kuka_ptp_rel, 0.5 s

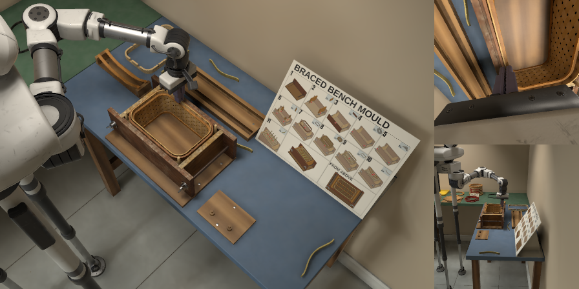R joints -76 98 94 121 -98 -84 34, 628 111 142, -6 -1 -100, -98 -20 6, 2. Torso joints 683. Base. Camera 219 -701 1264, 30 45 -84, 82 -57 -1

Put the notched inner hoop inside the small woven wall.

PTP_REL {A1 -0.21, A2 0.21, A3 -0.45, A4 -0.35, A5 -0.44, A6 -0.31, A7 0.03}
GRIP(15.8)
